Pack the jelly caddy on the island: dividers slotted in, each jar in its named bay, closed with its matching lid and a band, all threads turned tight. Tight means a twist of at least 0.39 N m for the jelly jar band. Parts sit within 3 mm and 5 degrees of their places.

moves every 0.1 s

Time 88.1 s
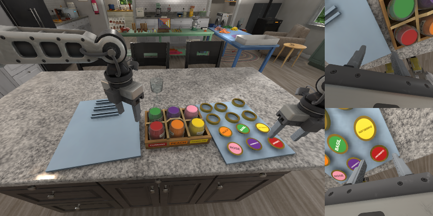C542 R605593313500600500599500484065e626529244 L472576323500600500586500449062e402516298 E509542

L446495498500517500500
L446494497500517501500
L446494497500518501500
L448495498500518500500
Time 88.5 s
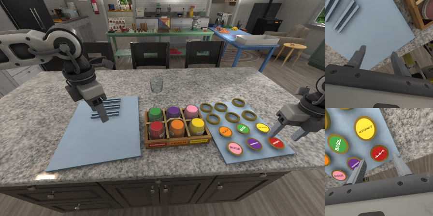C542 R605593313500600500599500484065e626529244 L446573322500600500568500427062e385521282 E509542

L451496498500516500500
L462496499500512501500
L476497499500508501500
L489499500
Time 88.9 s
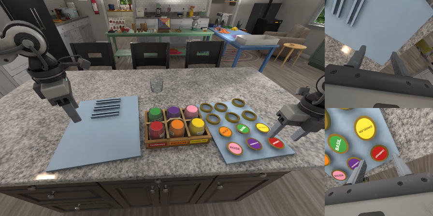C542 R605593313500600500599500484065e626529244 L429572321500600500553500415062e378526271 E509542

hold
hold
L501500500499501500500
hold
